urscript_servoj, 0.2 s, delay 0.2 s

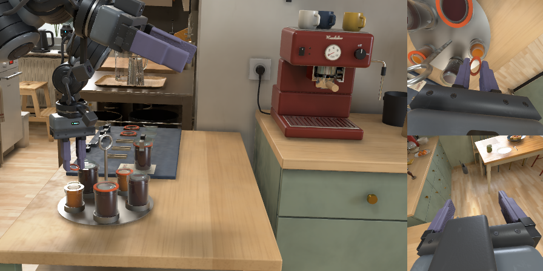R joints -7 22 -6 135 11 -59 15, 526 -292 1228, 93 -9 -36, -10 -100 1, 94. L joints 67 21 -115 111 -66 -32 -62, 265 81 919, 0 0 -100, -87 -50 0, 23. Torso joints 606. Base. Camera 544 -961 1302, 3 96 -28, 100 -1 4
servoj([-0.1292, 0.3847, -0.1000, 2.3477, 0.1848, -1.0286, 0.2703]) # right
rq_move(0) # right
servoj([1.1629, 0.3674, -2.0031, 1.9430, -1.1573, -0.5561, -1.0798]) # left
rq_move(193) # left
set_torso([0.606])
set_base([0.000, 0.000, 0.0000])

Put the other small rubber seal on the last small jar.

servoj([-0.1301, 0.3845, -0.0975, 2.3479, 0.1787, -1.0277, 0.2747]) # right
servoj([1.1323, 0.3270, -2.0136, 1.8621, -1.1172, -0.5572, -1.1457]) # left
rq_move(198) # left
set_base([0.000, 0.000, -0.0001])
